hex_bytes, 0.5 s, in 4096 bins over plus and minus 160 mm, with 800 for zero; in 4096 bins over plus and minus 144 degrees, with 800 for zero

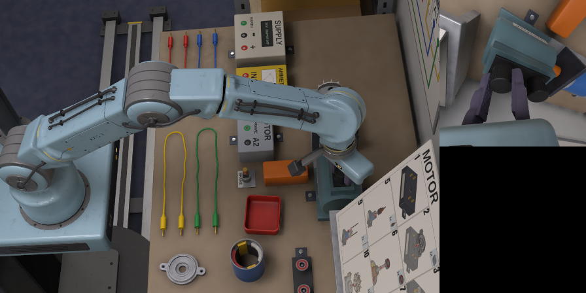R 88 1290 735, 1 100 0, -64 1 77, 27. Camera 1434, -10 84 53, 99 11 0

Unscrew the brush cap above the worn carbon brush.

88E7B77FE7FF8044D0C9C
